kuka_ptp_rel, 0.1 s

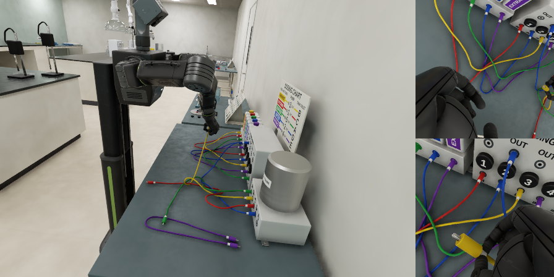R joints 102 30 -125 123 63 -45 118, 388 -14 189, -39 38 -84, 90 -5 -44, 0, tips 15 31 91, 16 44 92, 6 38 52, -9 36 47, -18 35 43. L joints 82 98 -78 129 126 -71 87, 327 246 366, -26 -91 -32, -43 -18 88, 11, tips 14 -23 91, 14 -56 92, 6 -37 62, -9 -33 55, -18 -33 50. Torso joints 873. Base. Camera 407 -1061 628, -2 91 -41, 99 6 9

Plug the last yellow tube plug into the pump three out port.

R: PTP_REL {A1 0.03, A2 -0.10, A3 0.22, A4 -0.91, A5 1.67, A6 -0.75, A7 2.26}
L: GRIP(11.7)
